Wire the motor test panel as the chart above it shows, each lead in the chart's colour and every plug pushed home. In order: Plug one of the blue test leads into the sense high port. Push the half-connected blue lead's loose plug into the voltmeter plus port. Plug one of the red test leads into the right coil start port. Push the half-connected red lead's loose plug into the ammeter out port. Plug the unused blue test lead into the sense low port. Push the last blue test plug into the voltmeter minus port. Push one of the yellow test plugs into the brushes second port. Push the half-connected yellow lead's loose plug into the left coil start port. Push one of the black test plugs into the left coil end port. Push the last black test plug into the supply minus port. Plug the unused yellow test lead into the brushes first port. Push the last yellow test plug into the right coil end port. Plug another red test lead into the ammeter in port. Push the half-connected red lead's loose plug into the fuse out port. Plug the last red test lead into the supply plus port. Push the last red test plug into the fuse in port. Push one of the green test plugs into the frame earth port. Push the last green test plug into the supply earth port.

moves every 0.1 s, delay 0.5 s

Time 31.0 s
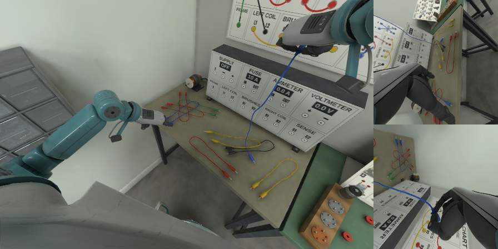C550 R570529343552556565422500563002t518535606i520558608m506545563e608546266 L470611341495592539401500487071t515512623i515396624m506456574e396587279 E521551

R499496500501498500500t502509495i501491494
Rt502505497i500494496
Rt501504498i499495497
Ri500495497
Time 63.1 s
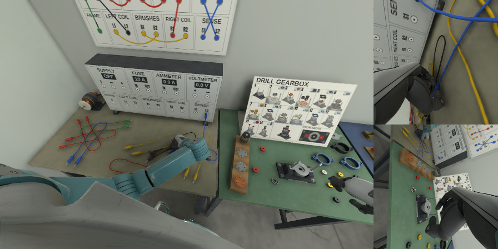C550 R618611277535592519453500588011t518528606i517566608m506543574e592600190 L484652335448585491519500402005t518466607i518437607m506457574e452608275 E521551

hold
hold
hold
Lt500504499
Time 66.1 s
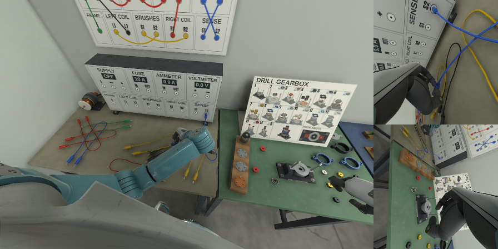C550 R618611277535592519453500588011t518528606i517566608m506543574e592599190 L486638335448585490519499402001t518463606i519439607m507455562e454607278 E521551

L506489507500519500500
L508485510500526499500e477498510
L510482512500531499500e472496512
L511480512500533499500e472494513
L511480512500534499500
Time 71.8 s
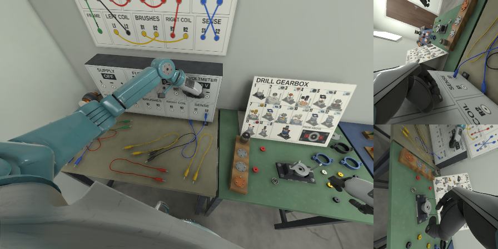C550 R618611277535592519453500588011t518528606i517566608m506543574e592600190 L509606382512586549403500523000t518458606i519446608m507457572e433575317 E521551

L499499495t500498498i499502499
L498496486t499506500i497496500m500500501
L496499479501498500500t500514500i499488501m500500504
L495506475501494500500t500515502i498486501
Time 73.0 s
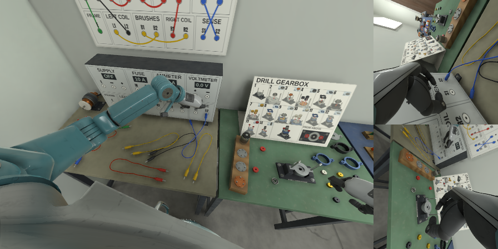C550 R618611277535592519453500588011t518528606i517566608m506543574e592600190 L507620373497583556400500496013t518473607i518433608m507457574e427586307 E521551

L498514504
hold
L500501501
hold
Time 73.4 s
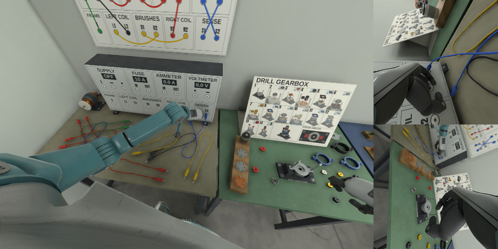C550 R618611277535592519453500588011t518528606i517566608m506543574e592600190 L506640377482579558404500471012t518472606i518434608m507457574e436596298 E521551

hold
hold
hold
L501507502
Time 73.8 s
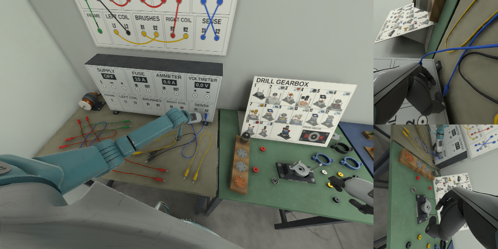C550 R618611277535592519453500588011t518528606i517566608m506543574e592600190 L506644378482579559405500470012t518472606i518434608m507457574e437596298 E521551

L502514505
L501516505500500501500
L499514504
L499512503
L498509503m499500501
L499507503499500500500
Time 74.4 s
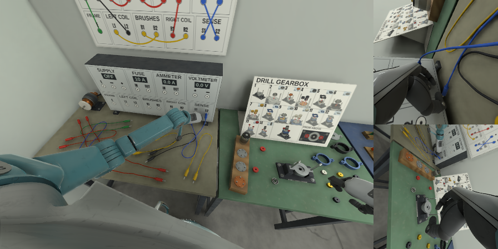C550 R618611277535592519453500588011t518528606i517566608m506543574e592600190 L506646379482579558405500470012t518472606i518434608m507457574e439596298 E521551

L499505503
Lm500499501
L499502502i499500500
Lm500498502
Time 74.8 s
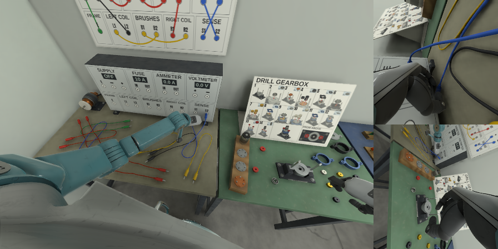C550 R618611277535592519453500588011t518528606i517566608m506543574e592600190 L506651380482579559404500471011t518472606i518434608m506457573e441596299 E521551

hold
Lt500497500i500503500
Lt500495500i500505500m500499501
hold
Li500505500
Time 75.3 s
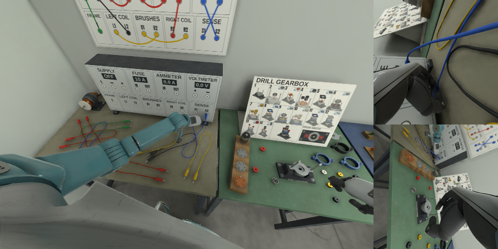C550 R618611277535592519453500588011t518528606i517566608m506543574e592600190 L506652380482579559404500471011t517472606i517434608m506457574e441596299 E521551

Li501505500
Lt500499500i501505500
Lt500498500i500505500
Lt500501500i500501500
Lt501498498i501503498m501499500
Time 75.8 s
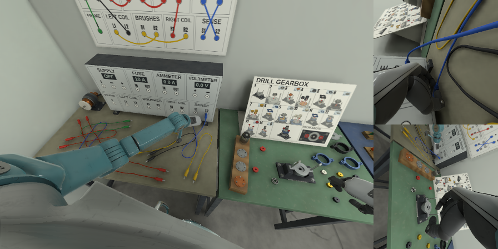C550 R618611277535592519453500588011t518528606i517566608m506543574e592600190 L506652380483579559404500471004t517467606i518438608m506457574e441596299 E521551

Lt501494496i501507496m501500497
Lt501490495i501509495
L498501501t501491496m500500497
L497500498t501490496i502510496m500500497
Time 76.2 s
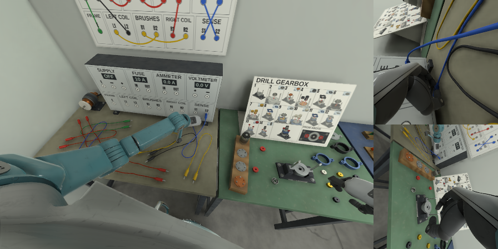C550 R618611277535592519453500588011t518528606i517566608m506543574e592600190 L506652380482579559404500471002t517466606i518441608m506457574e441596299 E521551

L497499494m500500497
L498498490t501491496i502508496m500500497
L498494489t501494497i501505497m500500497
L499487490t500496498i500504498m500500497
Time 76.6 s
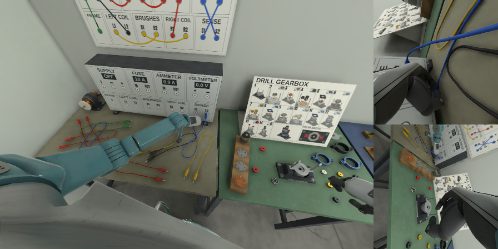C550 R618611277535592519453500588011t518528606i517566608m506543574e592600190 L506652380482579559404500471001t518466606i518442607m506457570e441596299 E521551

L500477490500501500500
L501467490500502500500m500499498
L501456488499506500500
L502448486499512500500t501494497i501505497m500499499
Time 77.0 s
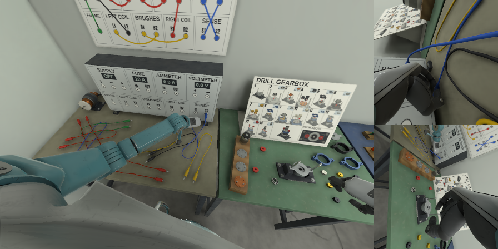C550 R618611277535592519453500588011t518528606i517566608m506543574e592600190 L505651377482579558404500470001t518466606i519442608m506457566e438598296 E521551

L502442484498519500500t501493497i501506497m500499499
L502440485498523500500t501492496i502507496m500499499
L502446490498522500500t501491495i502508495
L503456498498519500500t501490495i502509495e492476520
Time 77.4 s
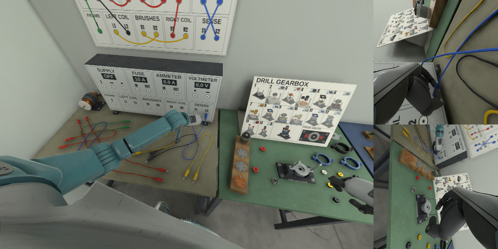C550 R618611277535592519453500588011t518528606i517566608m506543574e592600190 L506637372484579559403500474002t518466606i518442608m506456564e432596297 E521551

L504472510498512500500
L504486519499506500500t501491496i501508496
L503496519t500495497i499505497
L503499514500501499500t500496498i499504498
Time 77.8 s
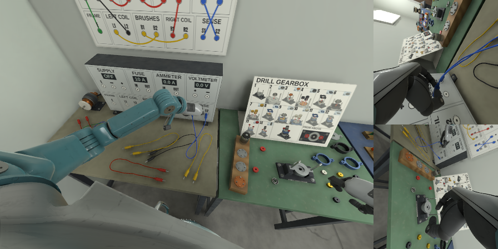C550 R618611277535592519453500588011t518528606i517566608m506543574e592600190 L507614366501581559400499503002t518466606i519442608m506455563e422585306 E521551

L502500507
L500500503500500500500
hold
hold
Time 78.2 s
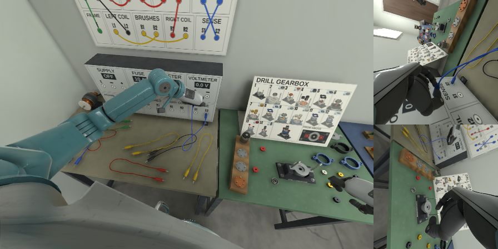C550 R618611277535592519453500588011t518528606i517566608m506543574e592599190 L509606372508581557401499515002t518466606i520442608m506455563e424580311 E521551

hold
hold
hold
L500500501
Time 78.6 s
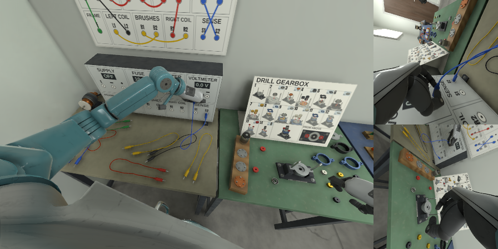C550 R618611277535592519453500588011t518528606i517566608m506543574e592599190 L509606374509582557401500516002t518466606i518442608m506455563e425579312 E521551

L500501502500501500500
L500501503500502500500
L500501504
L500500505500501500500
L501500505
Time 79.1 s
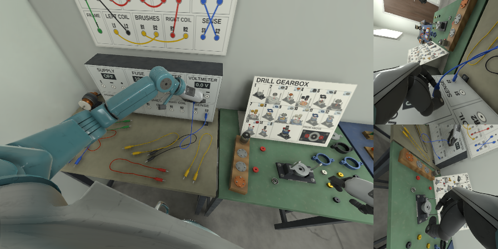C550 R618611277535592519453500588011t518528606i517566608m506543574e592599190 L509606374509582557401500516002t518466606i518442608m506455563e425579312 E521551

L501500505
L501500505
L501499505
hold
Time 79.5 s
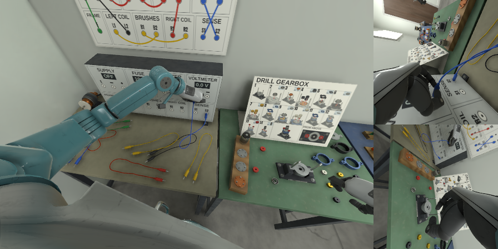C550 R618611277535592519453500588011t518528606i517566608m506543574e592599190 L509606375510582557402500517002t518466606i518442608m506455563e426579313 E521551

Lt500494497i501506497
Lt500493497
L500500501t500494497
Lt500492496i501507496
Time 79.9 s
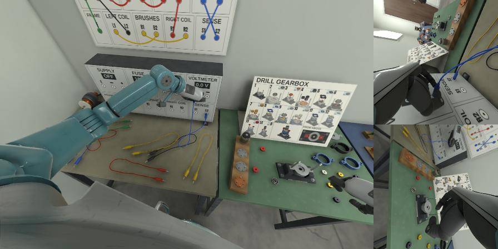C550 R618611277535592519453500588011t518528606i517566608m506543574e592599190 L510606377510582557402500518002t518466606i518442608m506455563e427578313 E521551

L500500503500501500500t501486493i503513492m500500501
L501500505500502500500t502479487i504519487
L501500507500503500500t503475482i506523482
L500500508500503500500
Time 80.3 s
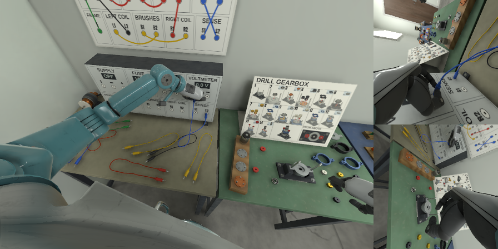C550 R618611277535592519453500588011t518528606i517566608m506543574e592599190 L510606378510582557402500518002t518466606i518442608m506455563e427578314 E521551

L500500509500503500500t502473482i506524482m500500499
L500500510500503500500
L501501511500503500500t501473481
L501501510500503500500
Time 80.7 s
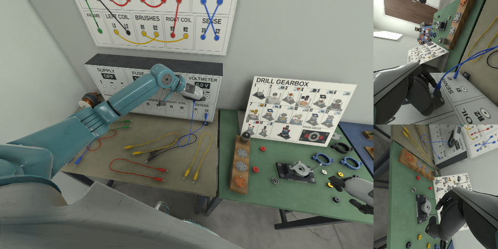C550 R618611277535592519453500588011t518528606i517566608m506543574e592600190 L510606379511582557402500520002t519466606i518443608m506455563e428577314 E521551

L501501510500503500500
L501501511501502500500
L501501511501501500500
hold
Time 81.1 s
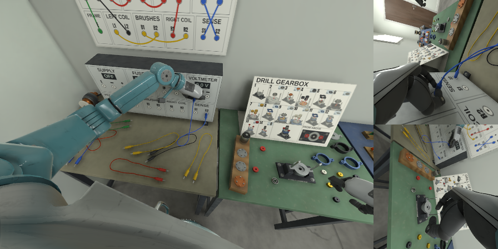C550 R618611277535592519453500588011t518528606i517566608m506543574e592600190 L510606381514582556403500525002t521466607i519443607m506455563e430576316 E521551

hold
hold
hold
L500501501500500500500
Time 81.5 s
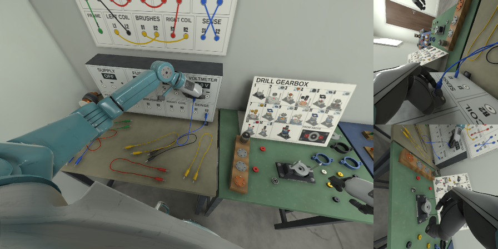C550 R618611277535592519453500588011t518528606i517566608m506543574e593600191 L511606383516582555404500528001t523465607i519443607m506455563e431575317 E521551

hold
hold
hold
L500500500
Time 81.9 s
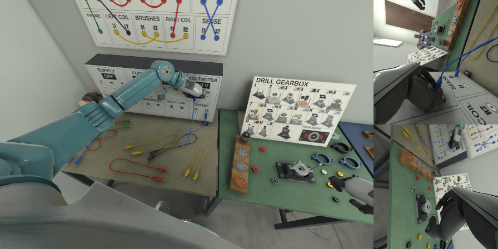C550 R618611277535592519453500588011t518528606i517566608m506543574e592600190 L511606383516582555404500529000t524465607i519443607m506455563e431575317 E521551

hold
hold
hold
hold
L500500502t498486492i503513492
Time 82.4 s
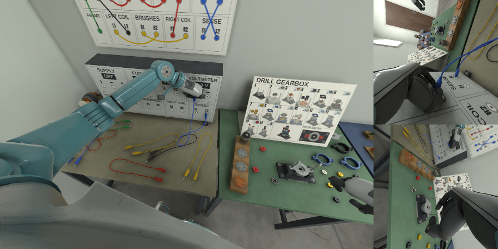C550 R618611277535592519453500588011t518528606i517566608m506543574e592600190 L511606383517582555404500529000t524465607i519443608m506455563e431575316 E521551

L500500505t501500500i500501500
L499500507t500501500i500499500
L499501506501499500500t500502500i500498500
L500502503t499503500i500498500
Lt500503500i500498500
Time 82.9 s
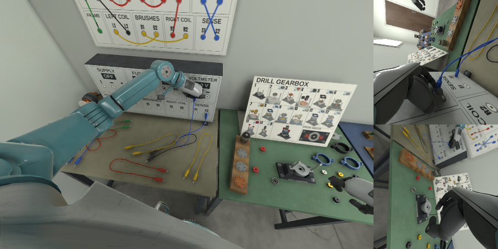C550 R618611277535592519453500588011t518528606i517566608m506543574e592599190 L511606382517582555404500529000t524465607i518443608m506455563e431575316 E521551

Lt497505500i499494500m500501505
Lt495505500
Lt493504500i499497500m500501510
Lt492503500m500500509
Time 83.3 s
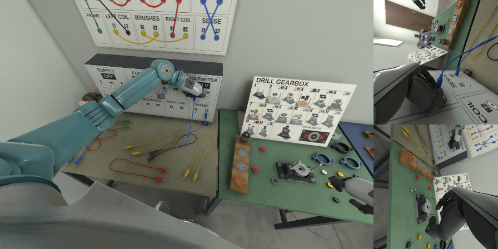C550 R618611277535592519453500588011t518528606i517566608m506543574e592599190 L510606384516582555404500529004t524467607i518441608m506455563e431575317 E521551

Lt492502500i500501500m500500506
Lt492502500m500500502
L499498504
Lt492502500
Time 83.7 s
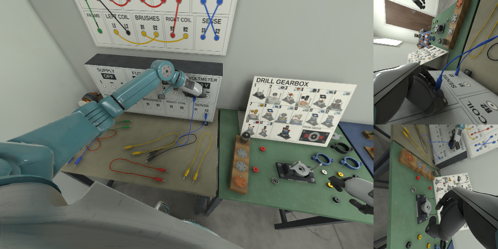C550 R618611277535592519453500588011t518528606i517566608m506543574e592599190 L511606384516582555404500528009t522470606i517436608m506457569e431575317 E521551

L499499502500500500500
L498499498500498500500t492501500
L497499491499495500500
L497500484499493500500
